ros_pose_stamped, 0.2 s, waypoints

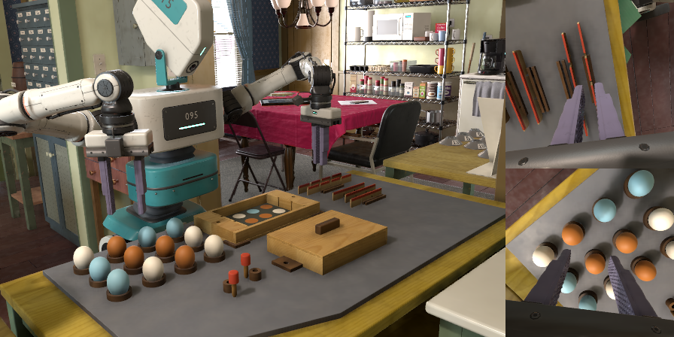R 403 -407 137, 0 0 -100, 76 64 0, 55. L 411 286 99, 0 0 -100, -99 15 0, 16. Base. Camera 1308 -964 494, -66 70 -26, 73 68 -3
right_pose: {position: {x: 0.4033, y: -0.4067, z: 0.1375}, orientation: {x: -0.421, y: -0.907, z: -0.001, w: 0.000}}
right_gripper: {position: 0.0553}
left_pose: {position: {x: 0.4112, y: 0.2860, z: 0.0991}, orientation: {x: -0.652, y: 0.758, z: 0.001, w: 0.000}}
left_gripper: {position: 0.0159}
base: {forward: 0.0000, left: 0.0000, turn_left: 0.000}

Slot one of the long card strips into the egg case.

right_pose: {position: {x: 0.4032, y: -0.4067, z: 0.1374}, orientation: {x: -0.420, y: -0.907, z: 0.000, w: -0.001}}
left_pose: {position: {x: 0.4106, y: 0.2899, z: 0.0715}, orientation: {x: -0.675, y: 0.738, z: 0.001, w: 0.000}}
